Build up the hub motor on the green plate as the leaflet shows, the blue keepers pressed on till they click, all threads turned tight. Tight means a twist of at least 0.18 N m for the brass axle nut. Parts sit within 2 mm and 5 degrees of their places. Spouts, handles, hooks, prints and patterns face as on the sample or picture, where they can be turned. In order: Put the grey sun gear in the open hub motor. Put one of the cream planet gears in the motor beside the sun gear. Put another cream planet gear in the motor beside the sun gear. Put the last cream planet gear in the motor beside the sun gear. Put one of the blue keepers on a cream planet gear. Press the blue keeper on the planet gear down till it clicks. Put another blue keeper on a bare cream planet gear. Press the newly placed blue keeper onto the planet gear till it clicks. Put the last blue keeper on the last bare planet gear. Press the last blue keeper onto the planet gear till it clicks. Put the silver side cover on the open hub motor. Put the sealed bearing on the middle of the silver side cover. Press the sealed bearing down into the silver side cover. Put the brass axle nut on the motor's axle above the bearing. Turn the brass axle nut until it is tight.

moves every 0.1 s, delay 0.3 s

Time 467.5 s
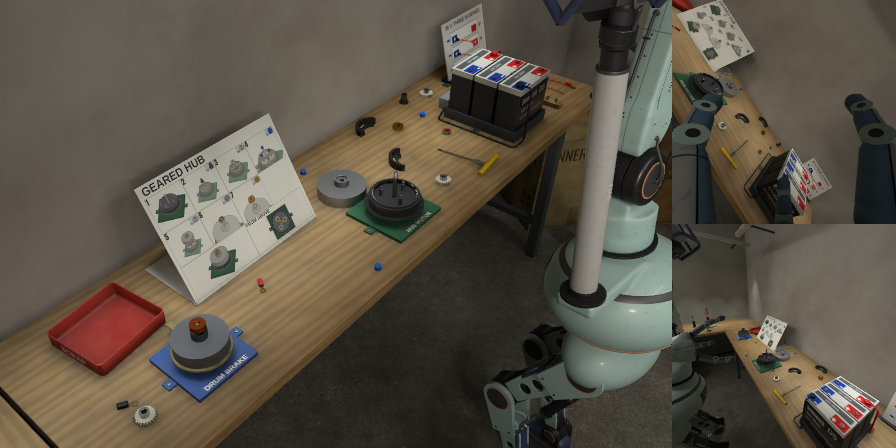C539 R652681620406509533527460588142t500418647i571541647m429541647e661612569

hold
B502498500
B507495500
B514489500
B521483500
B527478500
B532475500
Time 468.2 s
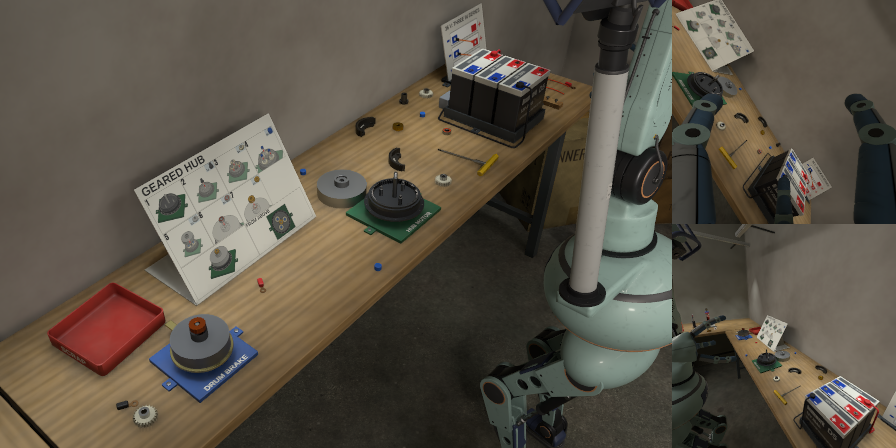C539 R652681621406509533527460588142t500418647i571541647m429541647e661612570

B537471500
B540468500
B544465500
B545464500
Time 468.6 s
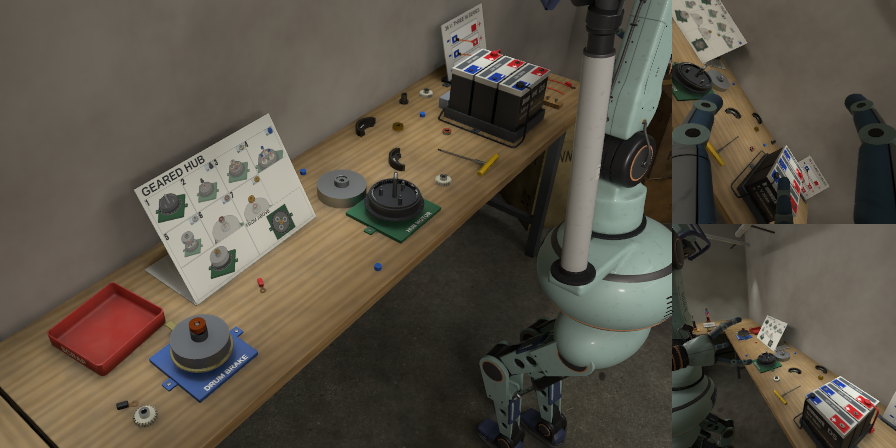C539 R651681635406509533527460588142t500418647i571541647m429541647e660612585

B546464500
B544465499
B542467499
B540469500
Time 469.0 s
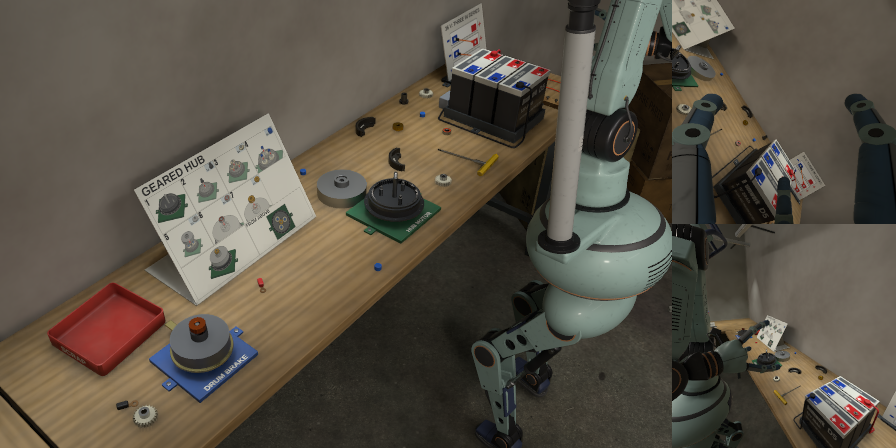C539 R649681660406509533527460588142t500418647i571541647m429541647e659612608

B536472500
B531475500
B526479500
B519484500
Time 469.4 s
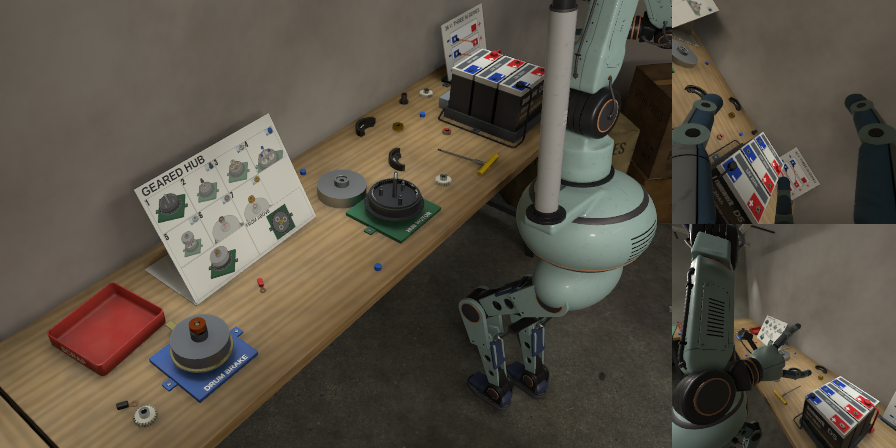C539 R648681687406509533527460588142t500418647i571541647m429541647e657612633

B513490500
B506496500
hold
hold
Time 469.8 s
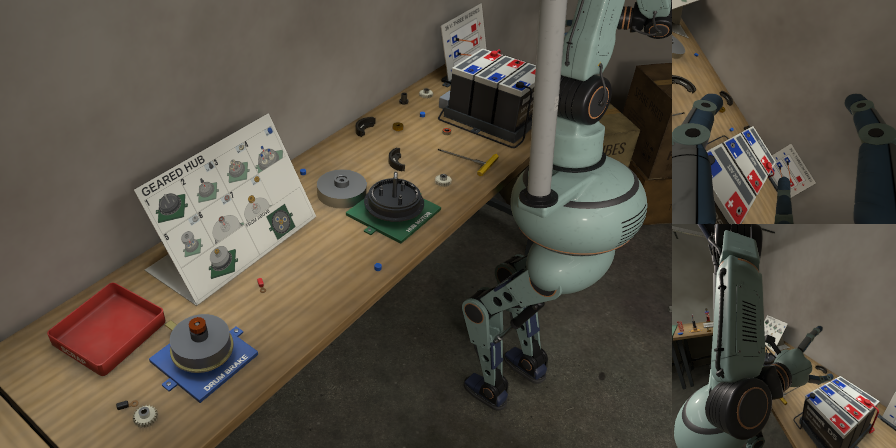C539 R647681700406509533527460588142t500418647i571541647m429541647e657612648

hold
hold
hold
hold
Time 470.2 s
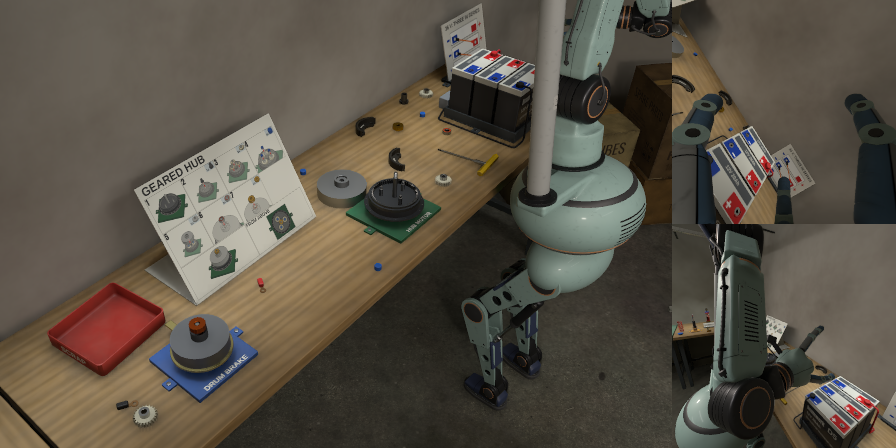C539 R647681700406509533527460588142t500418647i571541647m429541647e656612649

hold
R497500501499498500500t500508500i493496500m507496500
R494500502498496499500t500512500i490494500m510494500
R489500504496493498500t500511500i490495500m510495500
R485499505495491497500t500508499i491495499m509495499
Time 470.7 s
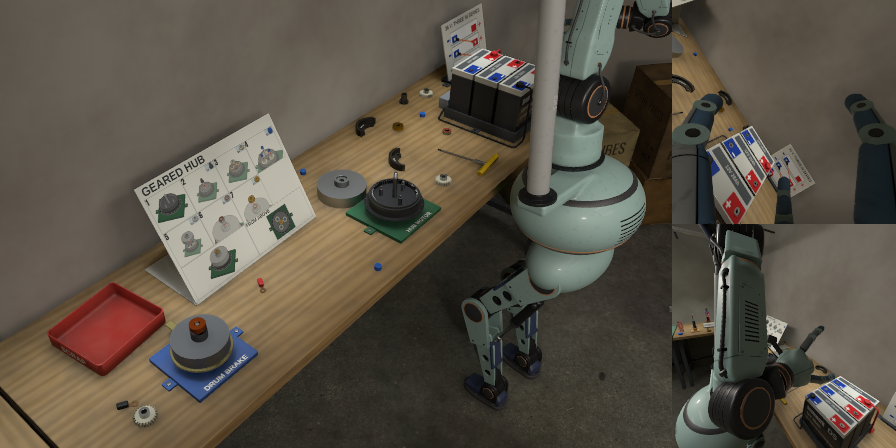C539 R647681700406509533527460588142t500418647i571541647m429541647e656612649

R480500506493489496500t500506500i491495500m509495500
R477501506492487494500t500505500i491494500m509494500
R476501506493485494500t500506500i490494500m510494500
R476502505493485493500t500507500i490494500m510494500
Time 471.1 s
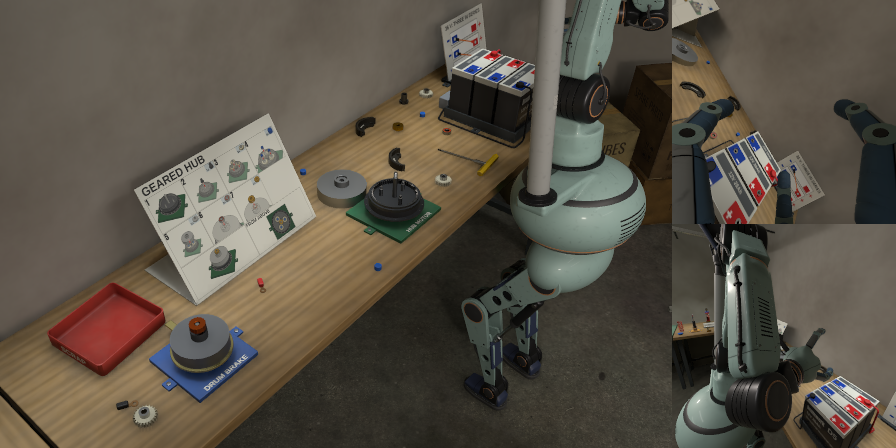C539 R643681701404512525519464591123t500430647i560535647m440535647e654612650

R475503505493486492500t500508500i490494500m510494500
R475504504494486492500t500508500i490494500m510494500
R475505503494486492500t500508500i490494500m510494500
R475506503495486491500t500508500i489494500m511494500
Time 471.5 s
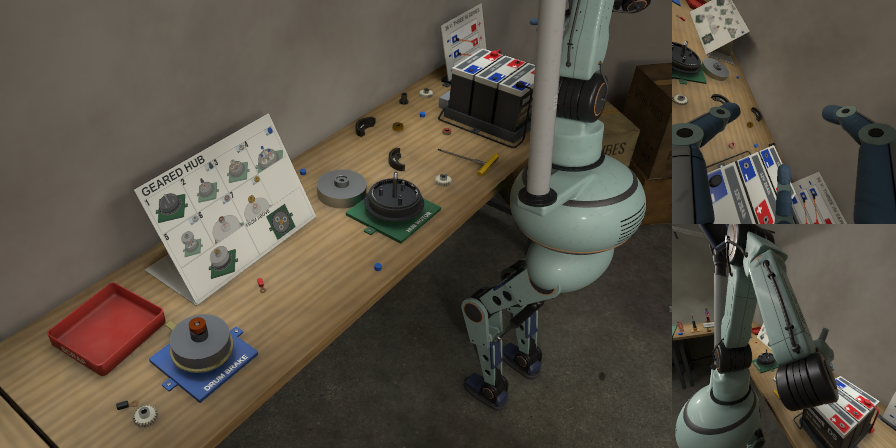C539 R632682703403524500493474596097t500439647i547527647m453527647e650612652

R475507503496486491500t500509500i489494500m511494500
R475508503496486490500t500511500i489494500m511494500
R476510504497487489500t500512500i489494500m511494500
R476511504499487489500t500512500i494496500m506496500
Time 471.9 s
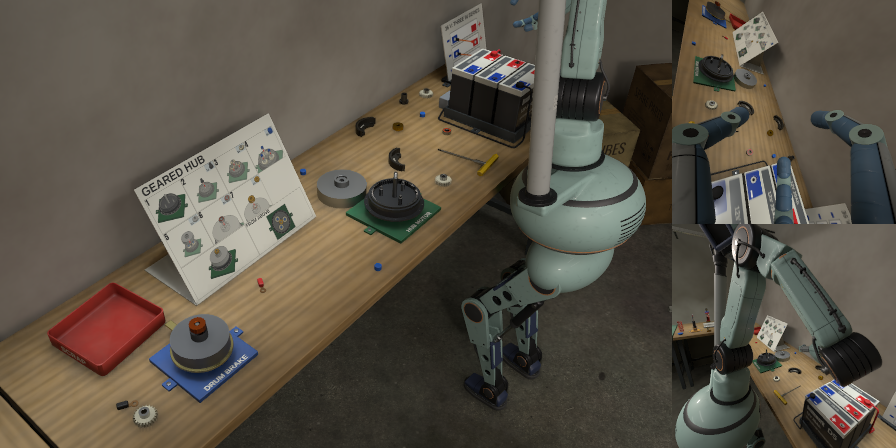C539 R622684704408534479473484595076t500448647i537521647m463521647e646613655

R475512504500487489500t500512500i495497500m505497500
R474514505500487488500t500513500i496498500m504498500
R474516506501488488500t500501499i497498499m503498499
R474518507503488488500t500504498i492496497m508496497
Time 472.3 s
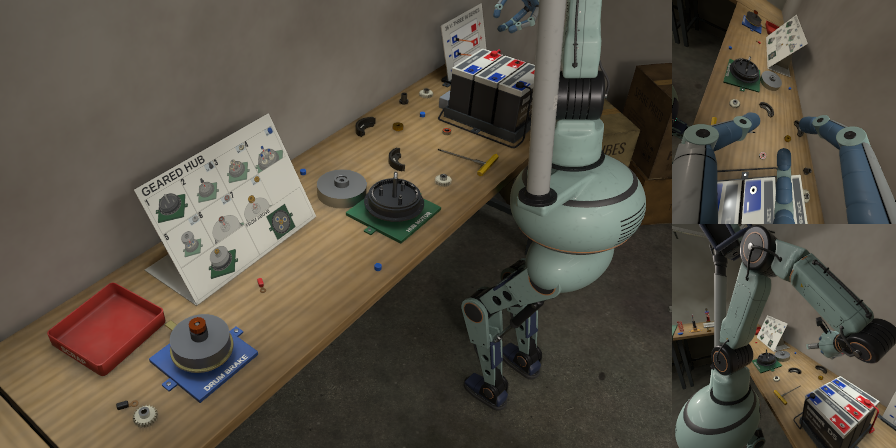C539 R610689704424548457449496586045t500463647i524514647m476514647e641615659

R473520508505488488500t500502499i498499499m502499499
R472522509506489488500t500507499i495497498m505497498
R471524511507490488500t500508498i494496497m506496497
R471526514509491488500t500508498i492495496m508495496
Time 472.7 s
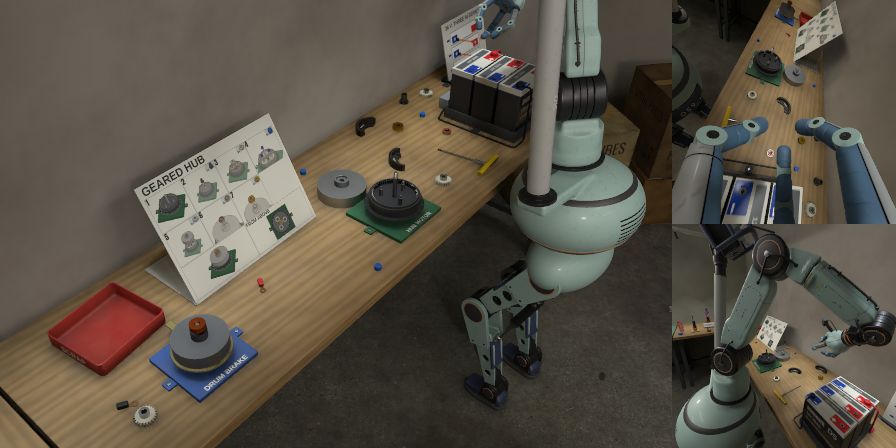C539 R599696706444562445433505574033t500471646i519511646m481511646e635617665

R471527516510492489500t500497502i503502502m497502502
R471528517511493491500t500497503i508505504m492505504
R471530519512494492500i508505504
R472530520512495493500
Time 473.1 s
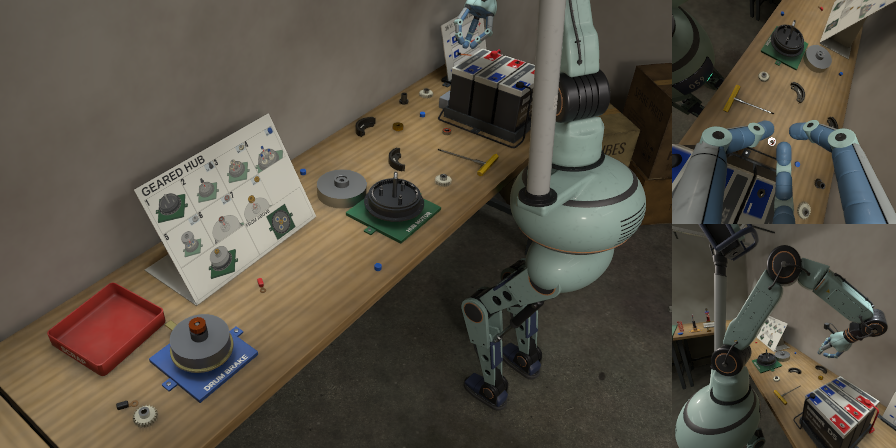C539 R587707711466576445423511563016t500480644i512507643m488507643e627622670

R473530522513497494500
R475530523513498495500
R476530524513498496500
R476531525513499496500
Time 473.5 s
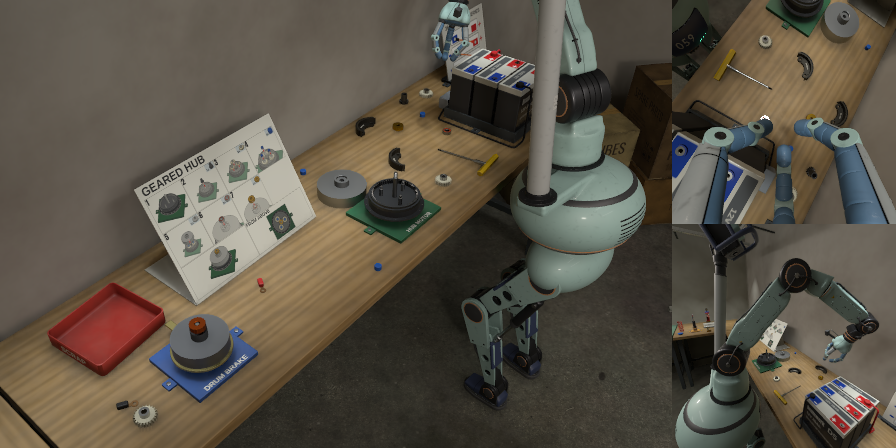C539 R574721719481588457418511557029t500477647i519511647m480511647e618628676

R478531527513500497500
R480531528514501498500
R482531529514502499500
R483531530513502500500
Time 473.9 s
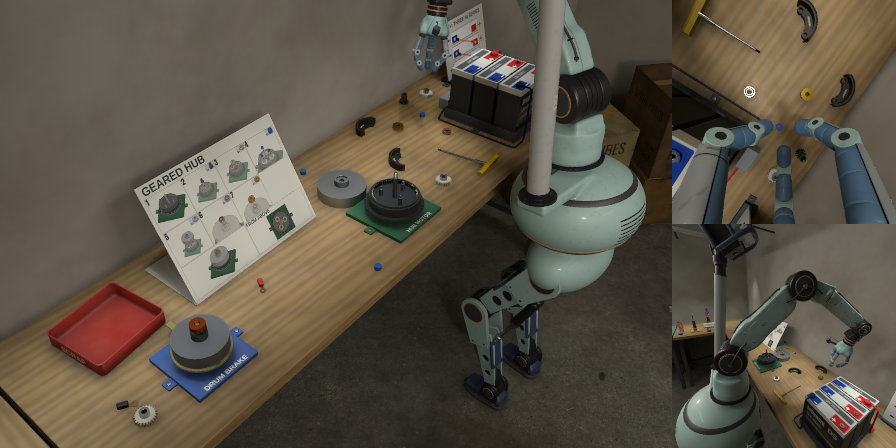C539 R564732728488595471417506556030t500477647i519511647m480512647e609635680

R486529530512502501500
R489527529511502501500
R492522524510502501500
R495517518508502501500
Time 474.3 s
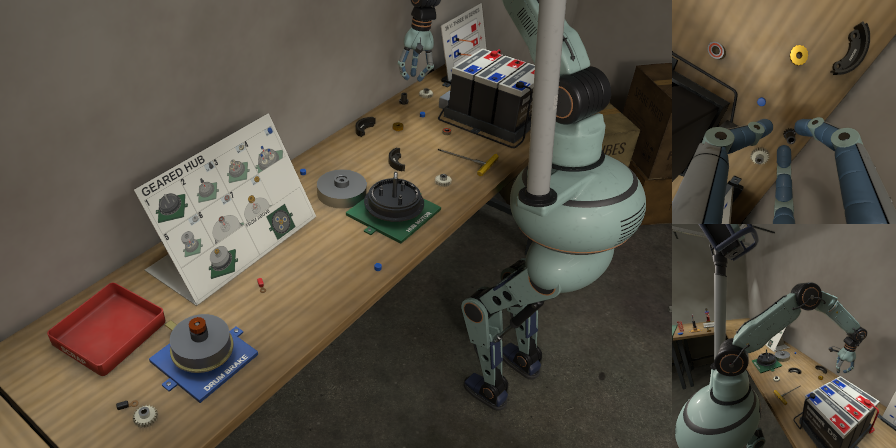C539 R554748743490599493418496557030t500477647i519511647m480512647e602644685

R497511513505502501500
R499507508503501500500
R500504504
hold
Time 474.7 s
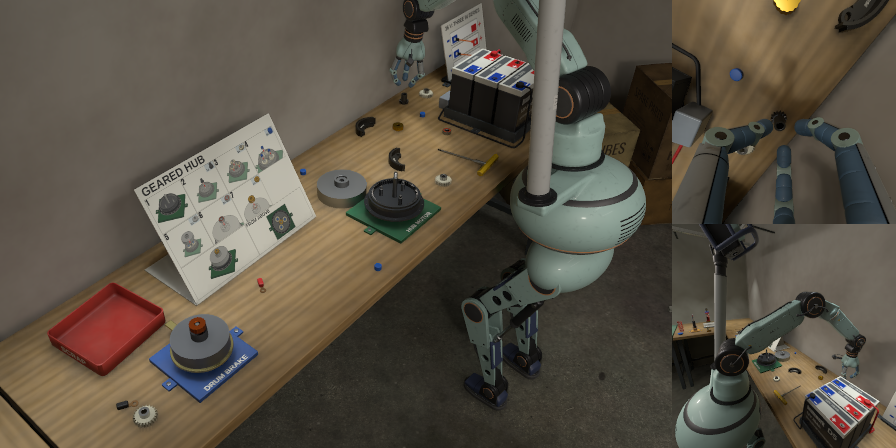C539 R549758753489599507420487558030t500477647i519511647m480512647e599651689

hold
hold
hold
R501506501
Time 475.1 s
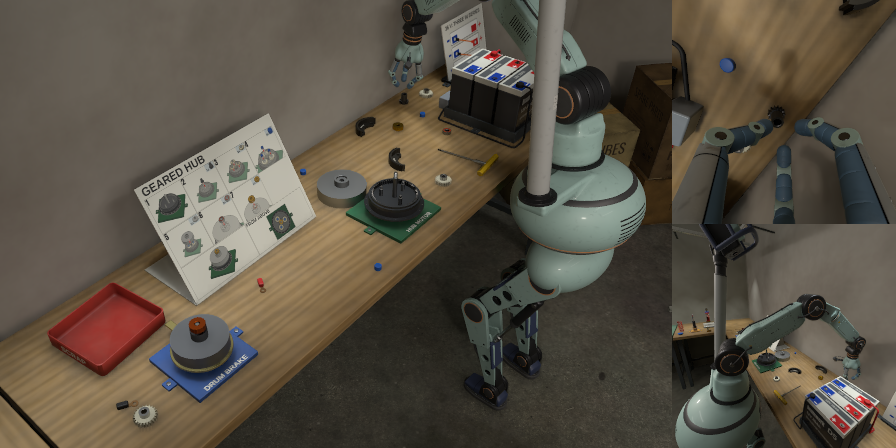C539 R549760756489599509420485558030t500477647i519511647m480512647e598653690

R502513503
R504519506500501501500
R504522507
R503521505
R501518501t500506500i495497500m505497500
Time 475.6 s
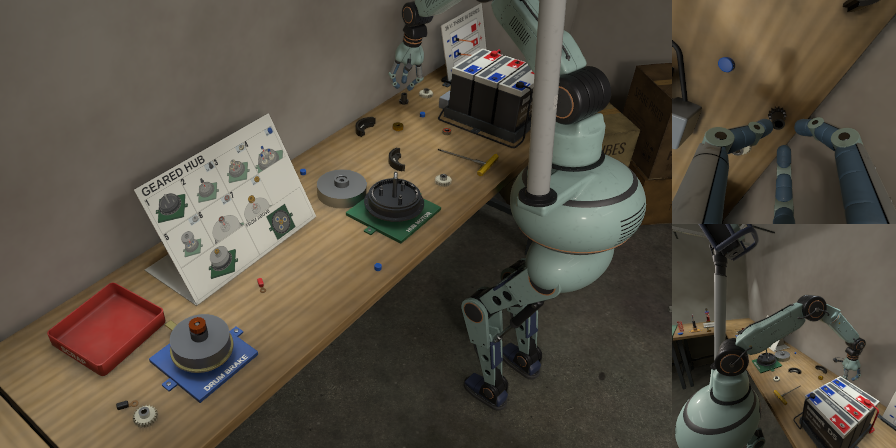C539 R549763756489599509420485558030t500477647i519511647m480512647e598654691

R500513500
R500508500t500506500m505497500
R500504500t500502499i498499499m502499499
Rt500506498i493496497m507496497
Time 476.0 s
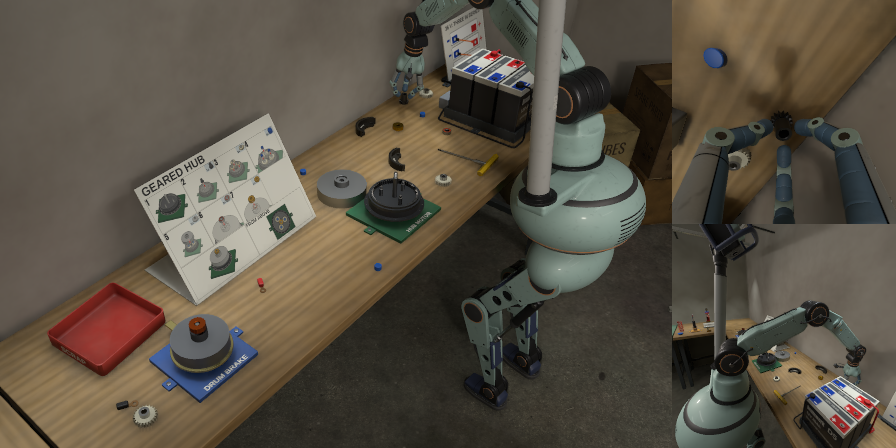C539 R550771758488599509421485559028t500478647i519511647m480511647e597660694

Rt500510495i487492493m513493493
Rt500514493i482490490m518490490
Ri483490490
Ri484491491m516491491
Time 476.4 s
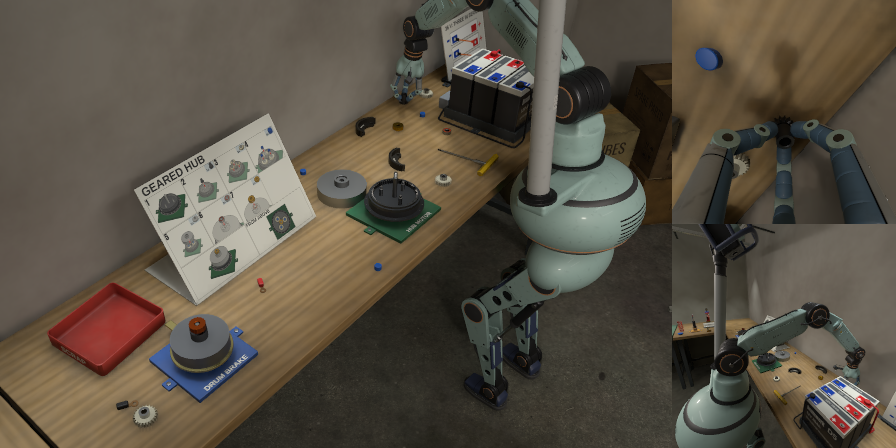C539 R550774758488599510421485559017t500484646i514509646m485509646e597661694

R500499500t500512494i485491491m515491491
R500493500m514491492
R500486499t500511495i485492492
R499477492502499501500m514492492
